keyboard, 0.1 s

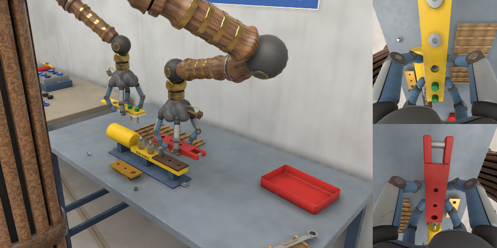R -38 578 1199, 0 100 0, -100 0 -5, 64, tips 0 -42 177, 43 6 177, 4 42 177, -40 -5 177. L -276 541 1492, 0 100 0, 0 0 100, 80, tips 0 50 178, 50 -1 178, 1 -49 178, -49 2 178. Base. Camera 735, 0 38 92, 100 0 0

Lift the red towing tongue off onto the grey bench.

R> d7 r1 w5 x15 L> x15
